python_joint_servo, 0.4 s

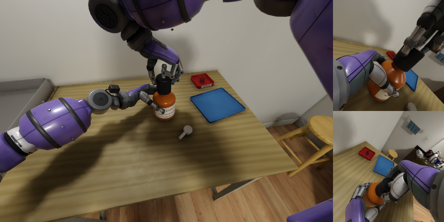R joints 149 12 -118 83 104 -107 154, 530 -106 164, 0 0 -100, -7 -100 0, 43, tips 15 15 124, 24 72 125, 6 73 125, -10 43 56. L joints 93 31 -78 88 116 -23 21, 536 -103 68, -36 -84 -40, -92 40 -1, 79, tips 16 6 125, 21 -87 126, 5 -88 126, -12 -87 122. Torso joints 354. Base. Head -15 48. Camera 183 -20 411, 64 -17 -74, -26 -97 0
right.servo_j([2.594, 0.210, -2.056, 1.456, 1.815, -1.874, 2.688])
right.gripper.move(0.043)
right.move_thumb(0.015, 0.015, 0.124)
right.move_index(0.024, 0.072, 0.125)
right.move_middle(0.006, 0.073, 0.125)
right.move_ring(-0.010, 0.043, 0.056)
left.servo_j([1.620, 0.538, -1.361, 1.537, 2.017, -0.401, 0.367])
left.gripper.move(0.079)
left.move_thumb(0.016, 0.006, 0.125)
left.move_index(0.021, -0.087, 0.126)
left.move_middle(0.005, -0.088, 0.126)
left.move_ring(-0.012, -0.087, 0.122)
torso.move(0.354)
base.move(0.000, 0.000, 0.000)
head.move(-0.261, 0.841)

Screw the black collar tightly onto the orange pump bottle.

right.servo_j([2.591, 0.086, -2.231, 1.141, 2.192, -1.925, 3.007])
right.gripper.move(0.028)
right.move_thumb(0.016, 0.033, 0.122)
right.move_index(0.023, 0.064, 0.123)
right.move_middle(0.006, 0.064, 0.123)
left.servo_j([1.620, 0.537, -1.365, 1.534, 2.017, -0.404, 0.372])
left.gripper.move(0.064)
left.move_thumb(0.015, -0.020, 0.128)
left.move_index(0.021, -0.068, 0.124)
left.move_middle(0.004, -0.078, 0.124)
left.move_ring(-0.012, -0.083, 0.122)
